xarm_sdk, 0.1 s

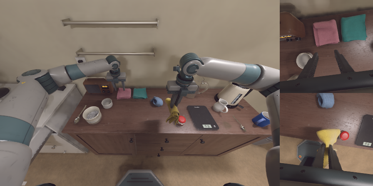R 478 -198 357, 0 0 -100, 1 -100 0, 13. L 717 164 275, 20 0 -98, 1 -100 0, 56. Base. Head 0 44. Camera 139 -1 790, 72 0 -70, 0 -100 0
right.set_servo_cartesian([478.3, -198.0, 357.2, -179.9, 0.2, 0.5])
right.set_gripper_position(86)
left.set_servo_cartesian([717.3, 163.7, 275.3, -180.0, -11.4, 0.6])
left.set_gripper_position(373)
base.move(0.0, 0.0, 0.0)
head.move(-0.1, 44.0)

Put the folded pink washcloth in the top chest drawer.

right.set_servo_cartesian([478.3, -197.7, 357.4, -179.8, 0.2, 0.5])
right.set_gripper_position(62)
left.set_servo_cartesian([748.4, 143.4, 250.1, -180.0, -11.9, 0.6])
